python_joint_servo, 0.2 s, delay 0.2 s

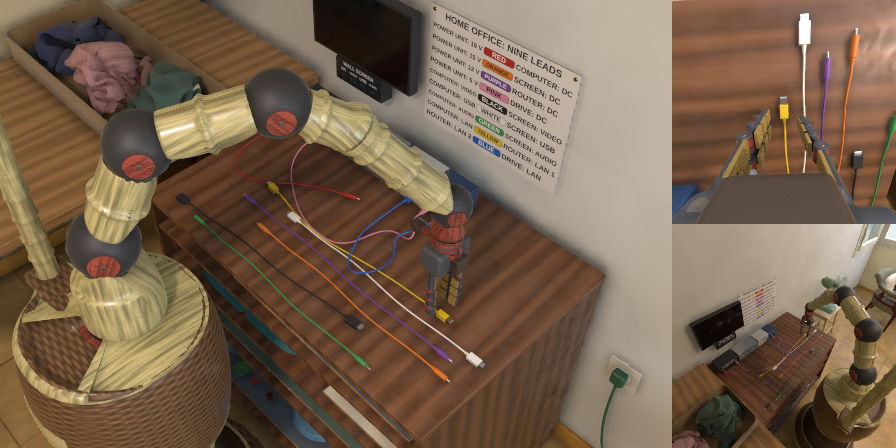R joints 32 26 42 70 0 42 58, 563 -332 746, 0 0 -100, -100 1 0, 43. Torso joints 131. Base. Camera -301 -990 2063, 46 53 -71, 73 -68 -2
arm.servo_j([0.558, 0.446, 0.741, 1.228, 0.001, 0.727, 1.020])
arm.gripper.move(0.043)
torso.move(0.131)
base.move(0.000, 0.000, 0.000)

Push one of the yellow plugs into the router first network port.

arm.servo_j([0.557, 0.469, 0.749, 1.219, 0.002, 0.706, 1.020])
arm.gripper.move(0.024)
